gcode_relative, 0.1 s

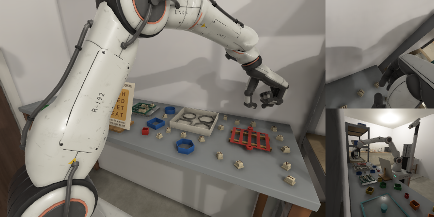R 703 -320 913, -1 0 -100, 52 -85 -1, 7, tips 24 46 155, 25 88 157, 9 61 105, -14 57 93, -30 56 85. Base. Camera -25 -268 1189, 81 44 -39, 47 -88 -2

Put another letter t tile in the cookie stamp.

G91 G1 X5.6 Y-0.7 Z-12.3 A0.0 B-0.3 C-1.0 S6.9
